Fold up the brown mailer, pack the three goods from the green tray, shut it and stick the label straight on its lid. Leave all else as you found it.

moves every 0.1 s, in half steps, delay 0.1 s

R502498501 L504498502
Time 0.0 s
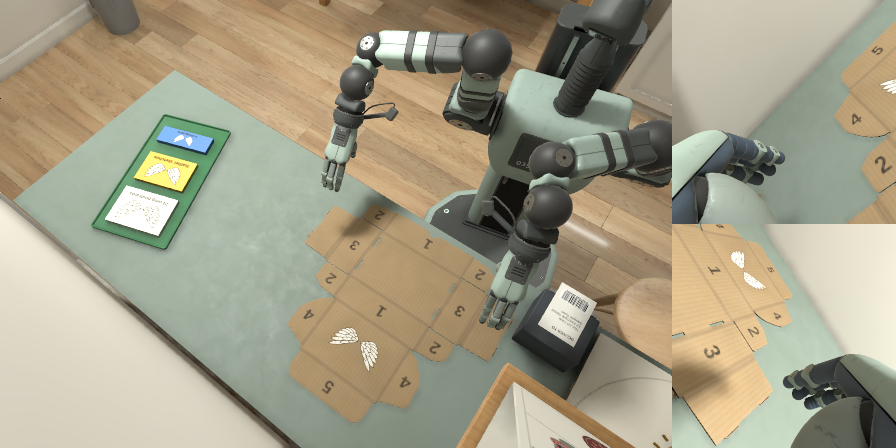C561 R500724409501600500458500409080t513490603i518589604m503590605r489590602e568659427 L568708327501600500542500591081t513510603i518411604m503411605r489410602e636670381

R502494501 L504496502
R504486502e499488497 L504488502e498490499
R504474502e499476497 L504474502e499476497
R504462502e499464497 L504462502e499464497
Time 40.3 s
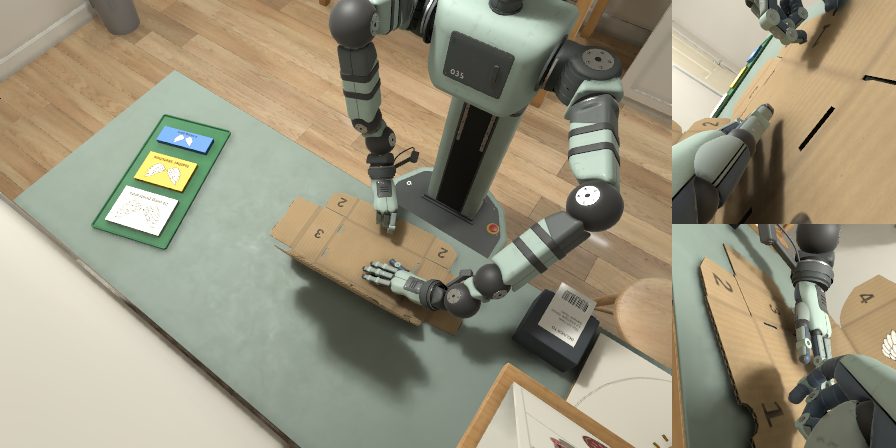C561 R526755392501597477505477403032t514508591i513569591m505537563r492534555e506648437 L530764352477597512582525448025t546413562i522380582m503371585r485378582e612687361

R493498492492500503500
R495496493490500506500t495503499 Lr500499498
R495494493488498507500 Lr500499498
R496490494482498509500 Lr500499498
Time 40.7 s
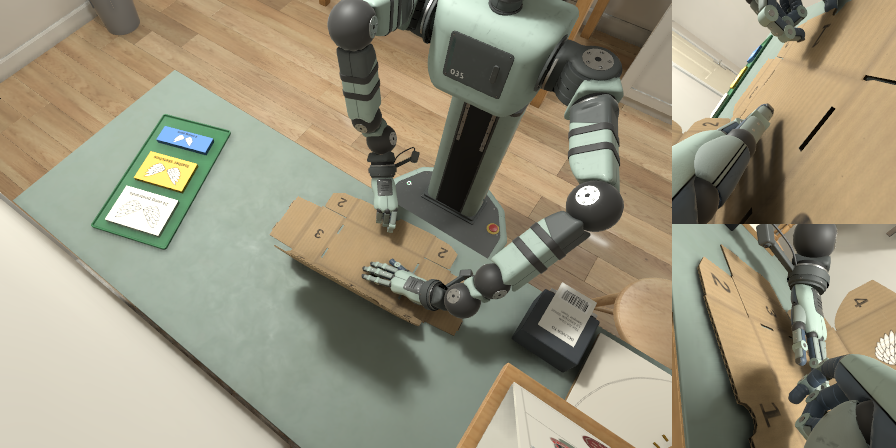C561 R526755392498596472505472404033t514508591i513569591m505537563r492534555e505649437 L530764352477597512582525448024t546413562i522380582m503371585r485378582e612687361

R496490494479500512500t495503499 Lr500499498
R496490494476500513500t495504499 Lr500500497
R498488495475498514500e487560482 Li500504505
R494490495481500511500e487552487 Lr500499496
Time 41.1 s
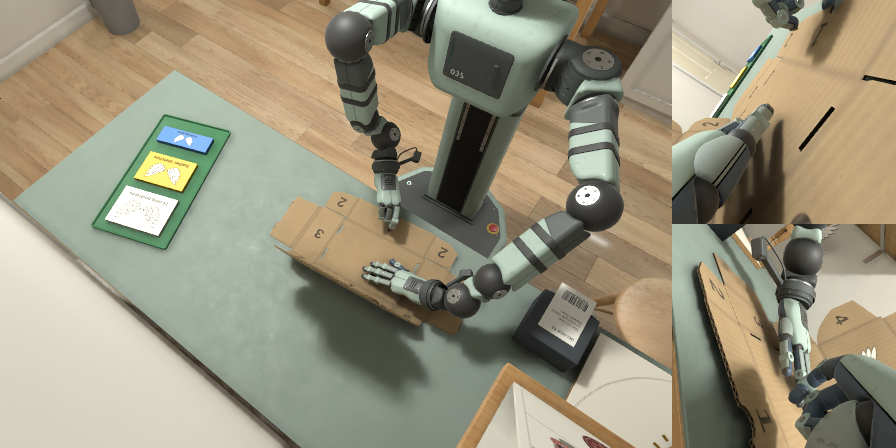C561 R526753392491591459509460409032t513508591i513569591m505537563r492534555e504654435 L530764352477597512582525448025t546413562i522380582m503371585r485378581e612687361

Lr500501500
Li501504504m509530521r500500502
Rt495503499 Lr500501503
Lr500501503
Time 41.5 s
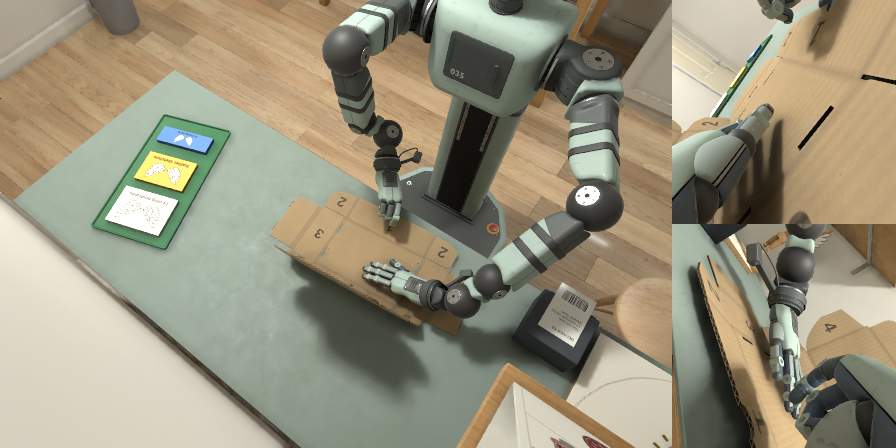C561 R526752392487588455510456411032t513509591i513569591m505537563r492534555e502661433 L530764352478597512582525448025t546413562i523379581m503371585r485378580e612687361

R493496492 Li500505505r500501501
R492492489
R490486488497500501500t495504499
R489482486 Lr500500501
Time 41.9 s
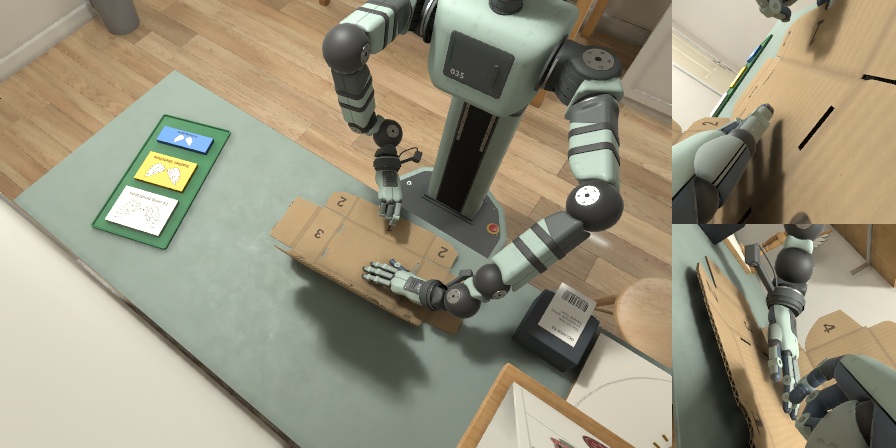C561 R525751392487588455510456411032t513509591i513569591m505537563r492534555e502660434 L530764352478597512582525449025t546413562i522380581m503371585r485378581e612687361

R489482481500498500500 Lm510530521r500499500
R488482479505498498500 Lr500501502
R484482474513500495500e515428528 Lr500501501
R480482468523500494500e529424528
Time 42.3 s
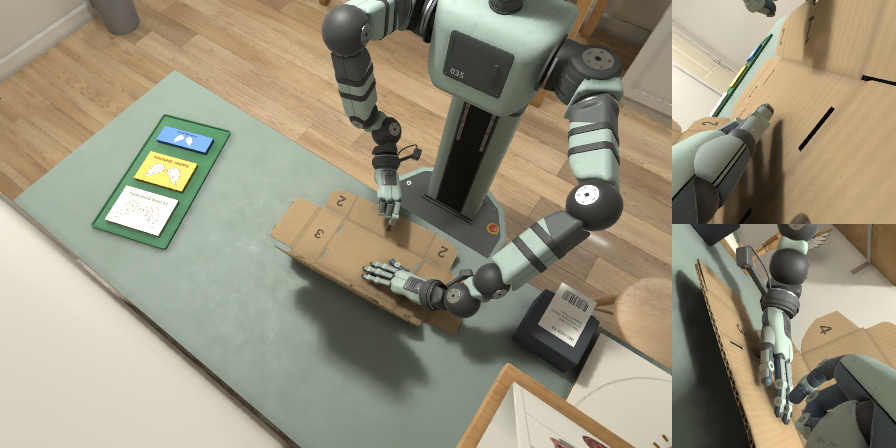C561 R525747391489590458509458410032t513509591i513569591m505537563r492534555e502652437 L530764352478597511582525449025t546413562i522380581m503371585r485378581e612687361

R477482462530502493500
R474486458533502492500
R471490455533502492500t493505499 Lm510529521
R471496455533502492500
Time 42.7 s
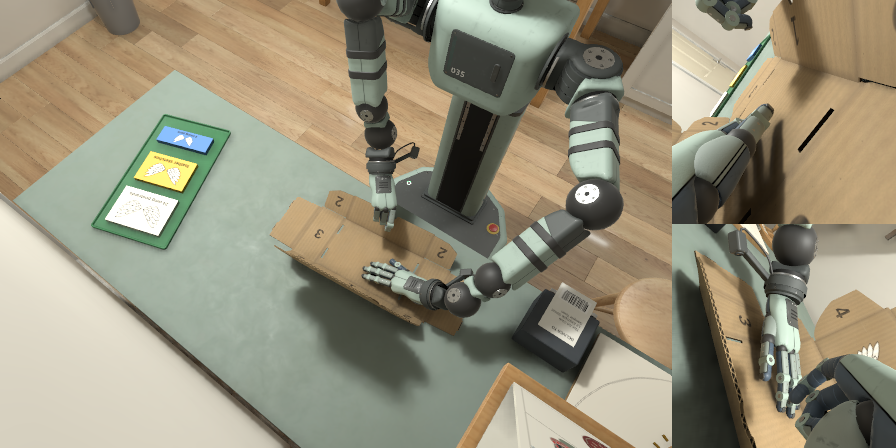C561 R522744387497598479506480402032t514508591i513569591m505537563r492534555e509638442 L530764353478597511582525449025t546413562i522380581m503371585r485378581e612687361

R471502455527502495500t492505498
R473508460519500498500 Lr500501501
R477504464516500499500
R479502470515500501500t498500500 Lm509530522r500502502
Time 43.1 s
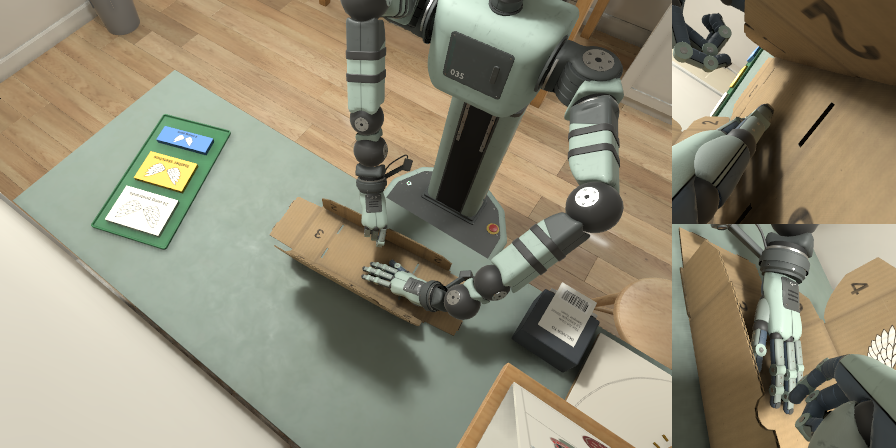C561 R517744379500600498505498400028t509512590i513569591m505537563r492534555e511637442 L530764352478597512582525448026t546413562i524379580m505370584r486377581e612687361

R481506471514500503500t499499500 Li499505506
R481510471514500503500t499499500 Lm509531522r500502502
R480514472513500502500t500500499 Lm508531522
R483516476513500502500t500500499
